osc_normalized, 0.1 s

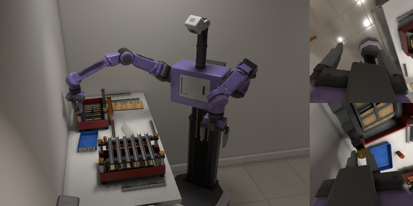R 518 -604 1036, 0 1 -100, -45 90 1, 25. L 601 302 1161, 0 0 -100, 0 -100 0, 94. Base. Camera 1759 678 1975, -76 -45 -46, -50 86 -1

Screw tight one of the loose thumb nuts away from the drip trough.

[0.004, 0.000, 0.000, -0.001, 0.006, 0.050, 1.00, 0.000, 0.000, 0.000, 0.000, 0.000, 0.000, -1.00, 0.000, 0.000, 0.000]
